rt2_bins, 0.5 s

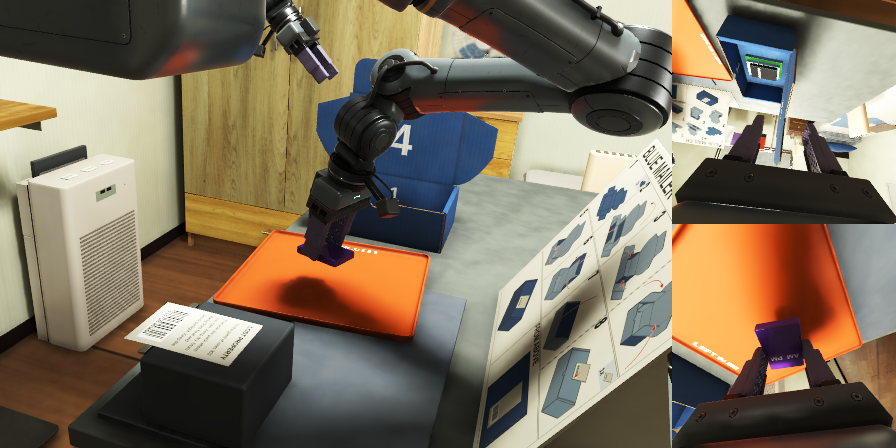R 268 -139 1016, 6 28 -96, -98 19 -1, 49. L 668 78 1212, 9 -70 -71, 99 12 0, 55. Base. Camera -491 -507 1403, 84 39 -38, 44 -89 7

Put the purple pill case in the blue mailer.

0 227 127 144 126 129 69 135 134 94 93 128 132 130 107 128 128 128
